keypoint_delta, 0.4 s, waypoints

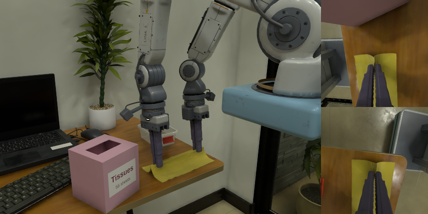R 116 351 767, 8 99 -10, 60 -13 -79, 3. L -8 351 672, 8 99 -10, -61 13 78, 3. Camera 1134, 0 27 96, 100 0 0

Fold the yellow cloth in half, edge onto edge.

R515474524546486437548466435 L515474523545485438547466436
